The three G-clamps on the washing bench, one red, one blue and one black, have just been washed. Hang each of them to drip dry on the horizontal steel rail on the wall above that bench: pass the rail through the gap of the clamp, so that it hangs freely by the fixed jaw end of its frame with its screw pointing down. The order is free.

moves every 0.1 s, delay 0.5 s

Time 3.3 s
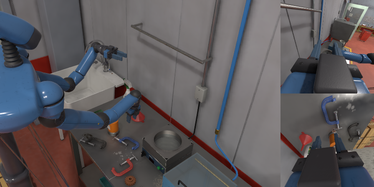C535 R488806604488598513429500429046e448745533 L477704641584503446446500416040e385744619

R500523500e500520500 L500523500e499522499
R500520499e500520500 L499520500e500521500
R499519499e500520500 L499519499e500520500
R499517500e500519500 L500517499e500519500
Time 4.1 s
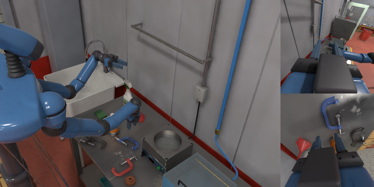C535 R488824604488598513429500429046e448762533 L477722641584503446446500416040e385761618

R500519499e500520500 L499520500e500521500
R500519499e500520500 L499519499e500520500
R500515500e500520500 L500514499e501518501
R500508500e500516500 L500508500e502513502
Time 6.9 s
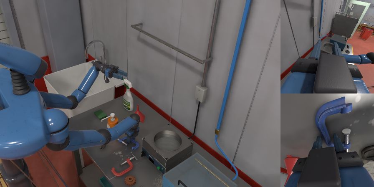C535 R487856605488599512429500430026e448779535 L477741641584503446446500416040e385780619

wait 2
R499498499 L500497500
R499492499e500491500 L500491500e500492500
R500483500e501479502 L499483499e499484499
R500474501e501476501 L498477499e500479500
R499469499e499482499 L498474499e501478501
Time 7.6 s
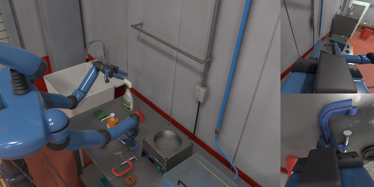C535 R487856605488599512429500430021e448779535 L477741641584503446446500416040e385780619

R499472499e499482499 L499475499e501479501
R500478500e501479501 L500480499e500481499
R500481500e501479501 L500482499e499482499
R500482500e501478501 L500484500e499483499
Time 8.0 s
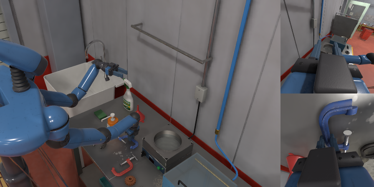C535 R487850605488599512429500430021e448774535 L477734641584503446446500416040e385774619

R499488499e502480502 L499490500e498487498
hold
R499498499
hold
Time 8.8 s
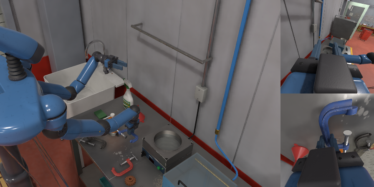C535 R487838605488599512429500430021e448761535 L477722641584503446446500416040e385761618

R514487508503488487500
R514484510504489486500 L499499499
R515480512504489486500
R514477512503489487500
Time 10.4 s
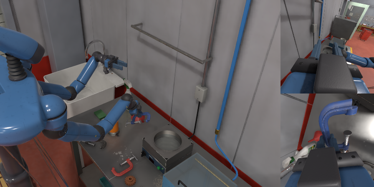C535 R504804621540583539494544411021e439769531 L477722641584503446446500416040e385761619

R492462509504489485500
R491461509504489486500
R490461509505489486500
R488462509505489486500
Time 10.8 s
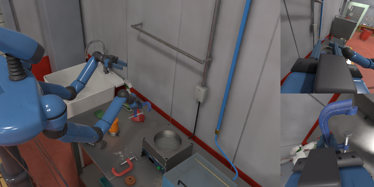C535 R504787626549571551519548415021e437771530 L477722641584503446446500416040e385761619

R486463508504490485500
R485464508505490485500
R484466508505489485500
R484468507504489485500
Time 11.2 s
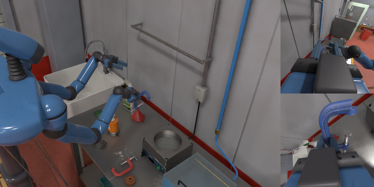C535 R500770630553555564544547423021e434773530 L477722641584503446446500416040e385761619

R484471507504490485500
R484474506504490485500
R485478505504490485500
R487482504504491486500
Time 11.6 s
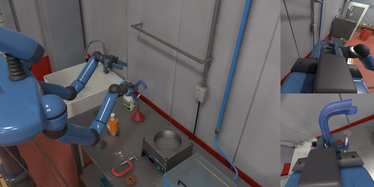C535 R494755635552538576565539435021e432775529 L477722641584503446446500416040e385761619

R492489502503495491500
hold
hold
R500498499501500499500
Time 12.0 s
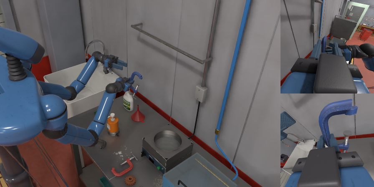C535 R487744638547522586582526449021e431776528 L477722641584503446446500416040e385761619

hold
R499499499500500499500
R499499499
hold
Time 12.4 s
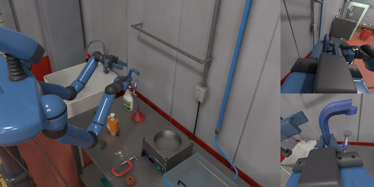C535 R485742638544517588586521453021e430777527 L477722641584503446446500416040e385761619

R499498499 L499498498
L498498498
R499497499
L499499499500500499500
R499498499
hold
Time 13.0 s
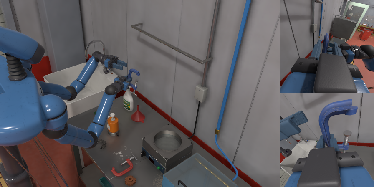C535 R485742638544516588586520453021e430777527 L477722641584503446446500416040e385761619

L503499498
L510498494499500501500
L517498490
L521499487
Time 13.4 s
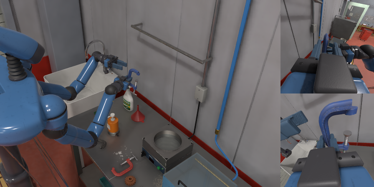C535 R485742638544516588586520453021e430777527 L477721641584502446446500416040e385761618

L524500485
L523500484
L520500486
L515499489
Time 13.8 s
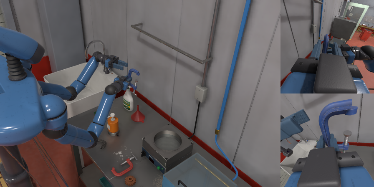C535 R485742638544516588586520453021e430777527 L479721640584502446446499416040e386761618

L510499492500499500500
L506500495
L502500498
L500499499
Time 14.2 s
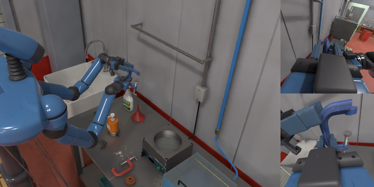C535 R485742638544516588586520453021e430777527 L491722633584503446446499416040e393758614

R499498499 L499499499500500500460
hold
hold
hold
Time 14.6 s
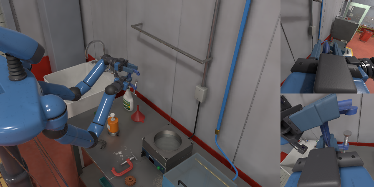C535 R485742638544516588586520453021e430777527 L495722630584503446446499416040e394758613

hold
hold
hold
hold
R499499499500500500525
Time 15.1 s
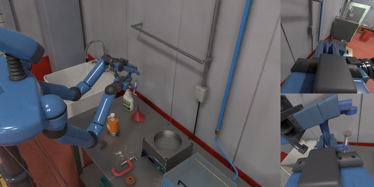C535 R485742638544516588586520453021e430777527 L495722630584503446447499416017e394758613

hold
hold
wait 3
R498500497
R496499494
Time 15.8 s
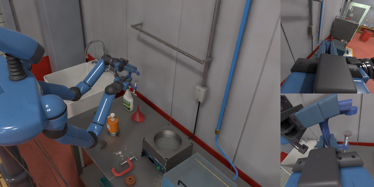C535 R485741638544516588586520453029e430777527 L495722630584503446446499416016e394758613

R494497488
R491495483
R489495478 L499495502
R487495474 L500491508500498501500
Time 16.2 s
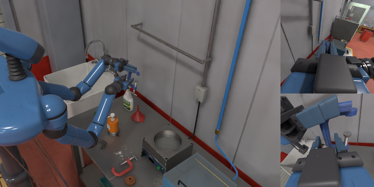C535 R485742638544516588586520453046e430777527 L495722630584503446446499416016e394758613

R486498477499501501500 L500488514500496502500
R485505485497504505500 L500484519500495502500
R484513494495506508500 L500480524500494502500
R483520502494508510500 L500478528500493503500
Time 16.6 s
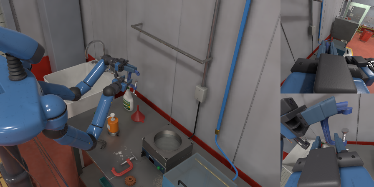C535 R482741632544516588586520453046e429779524 L495722630584503446446499416016e394758613

R482527508493509511500 L500477530501492503500
R481532511492510512500 L500476532501491504500
R481535513492510513500 L500475533500490504500
R481538515492510513500 L499473533500490504500
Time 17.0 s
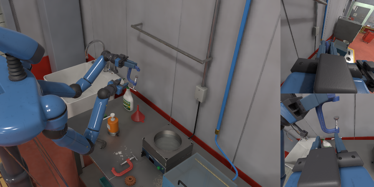C535 R475743624547523585582524448046e424783520 L496715639588506453453497412016e395752618

R480541515492511513500 L499473533500489504500
R479543515492511513500 L499473533500487503500
R478544515492510512500 L499474533500486503500
R477544513491510512500 L498474532500486502500
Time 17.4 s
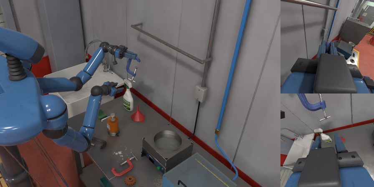C535 R467757629553541574568531434046e419781524 L496705653593512465465495406016e396741624

R475544511491510513500 L498475531501485502500
R475543509492510512500 L498477529501485501500
R475543505492510512500 L498478526501484500500
R474542501491510513500 L498481524501483500500
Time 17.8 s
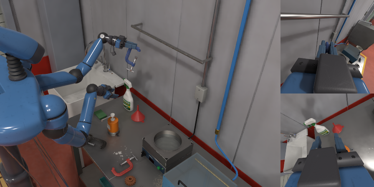C535 R458777636554560558549534420046e415777531 L496694669597517482483494402016e397730629

R474541496491511512500 L499482521502483498500
R474540491491511512500 L498485518502483497500
R475539485492511511500 L497487516502483497500
R476537479492512510500 L497488515503484496500
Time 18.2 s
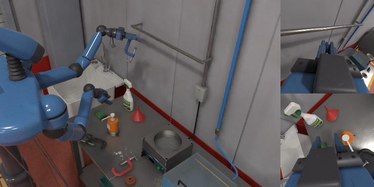C535 R447797641549577541529530409046e411771539 L496685683598519505506495400016e398722631

R476536472491513509500 L497489512503485496500
R478533465491514507500 L496491509503486496500
R481531459492515505500 L496491507503487496500
R484528456493514502500 L496493506503489496500
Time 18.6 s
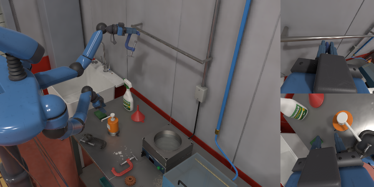C535 R437813638541588524510521403046e409766544 L495679691595516528528497404016e399721630

R490525457494511500500 L496494504503491496500
R499523460495509499500 L496495502502493497500
R503516471497507499500 L497496501501495498500
R503507487499503499500 L499498500
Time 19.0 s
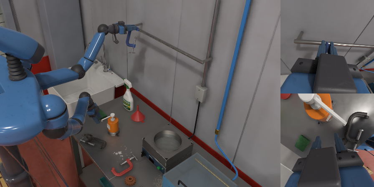C535 R426831623532595501484507402046e406768542 L494675698586508551551499414016e402724626

hold
hold
R499499500
R498501499 L502498501
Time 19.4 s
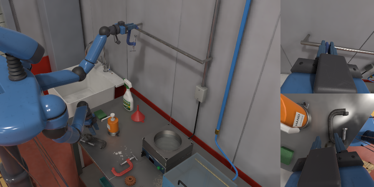C535 R424841606532594490470500405046e406777532 L492673700580503560560499420016e404726624

R497506498499499501500 L508497506
R498510498499499502500 L514498510
R501512498 L519502513
R504512497 L521505515
